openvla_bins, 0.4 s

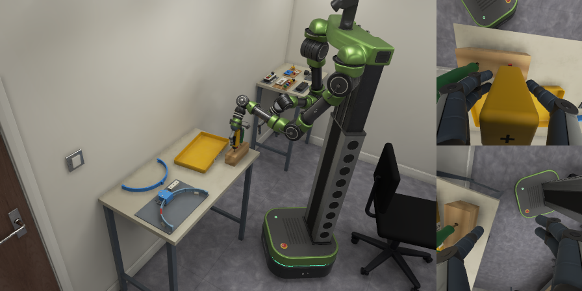R 310 -77 2109, -4 82 56, 99 10 -7, 87, tips 0 -53 146, 12 52 146, -12 52 146. L 101 -33 2048, -4 82 57, -51 47 -72, 56, tips 0 37 146, 12 -36 146, -12 -36 146. Base. Camera 2132, 4 -82 -57

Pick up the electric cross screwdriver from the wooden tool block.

128 128 128 128 128 128 177 128 128 128 128 128 128 128 128 128 128 128 128 128 128 128 89 128 122 128 128 134 128 128 134 128 128 128 128
